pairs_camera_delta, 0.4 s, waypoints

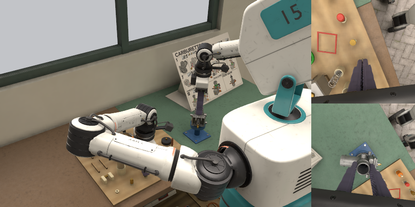R 185 23 1365, -1 84 55, -16 54 -83, 34. L -37 251 1201, -1 84 55, 36 52 -78, 2. Base. Camera 914, 1 -83 -55

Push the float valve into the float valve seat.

R: position x=+0 y=-1 z=-1 grip=-34 | L: position x=+1 y=-9 z=-5 rotation rx=+0.7 ry=+0.0 rz=-0.9 grip=-2 | base forward=+0 left=+0 turn_left=+0.0
